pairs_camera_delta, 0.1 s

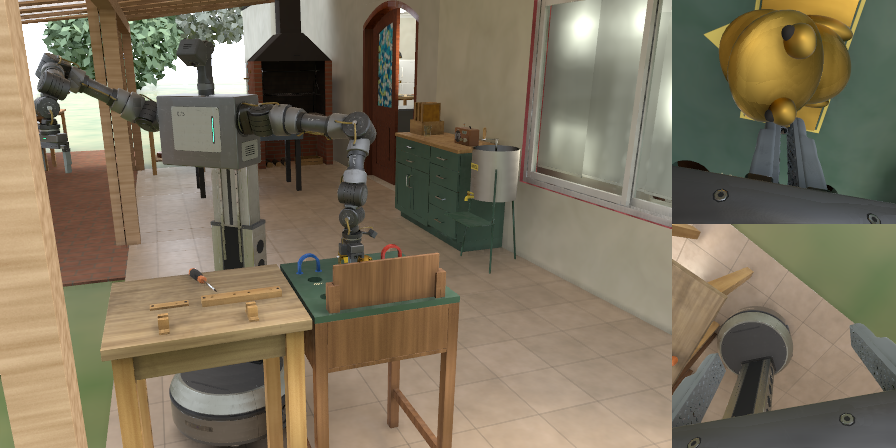R -976 -193 1950, 1 96 28, -92 -10 37, 110. L 58 173 1950, 2 96 28, 30 26 -92, 8. Base. Camera 747, -1 -96 -28

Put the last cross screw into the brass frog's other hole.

R: position x=+0 y=+0 z=+0 | L: position x=-1 y=+3 z=+2 rotation rx=+1.1 ry=-0.7 rz=+0.7 grip=-2 | base forward=+0 left=+0 turn_left=+0.0
